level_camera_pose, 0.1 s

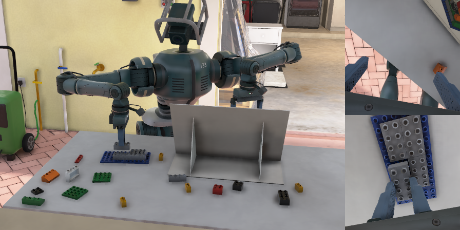R -199 670 1601, 0 100 0, -4 0 -100, 25. L 309 597 1700, -1 100 0, -93 -1 -36, 110. Base. Camera 737, 0 33 94, 100 -1 0
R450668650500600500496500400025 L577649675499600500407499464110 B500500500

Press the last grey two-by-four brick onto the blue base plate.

R450668650500600500496500400000
